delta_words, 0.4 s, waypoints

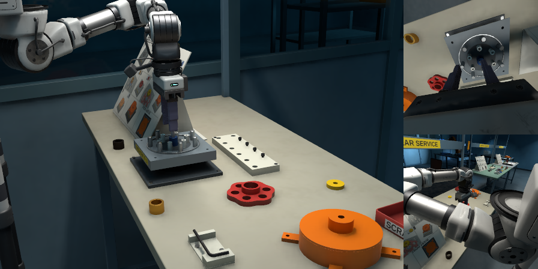R -86 357 1117, 0 100 1, -33 0 94, 47. Base. Camera 490, -1 33 94, 100 3 0

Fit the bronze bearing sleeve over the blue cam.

R left 17 down 55 near 156 tipaway 0 B500500500
